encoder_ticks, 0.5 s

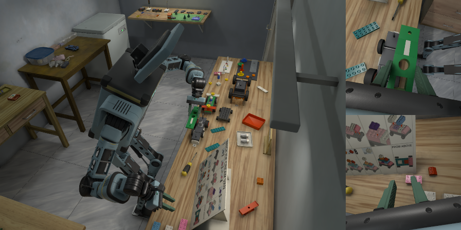R joints 1 38 50 129 -112 84 -15, 372 -493 154, 67 15 -72, 22 -98 0, 32. L joints 82 63 -69 132 -89 64 -33, 357 154 122, -4 -55 -83, -100 9 0, 48. Torso joints 422. Base. Camera 548 -1021 1127, -21 74 -64, 97 23 -4
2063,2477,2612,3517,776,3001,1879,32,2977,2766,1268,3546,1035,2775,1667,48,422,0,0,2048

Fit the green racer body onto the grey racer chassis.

2063,2476,2612,3517,776,3001,1879,32,3008,2686,1251,3450,1037,2791,1650,38,422,0,0,2048
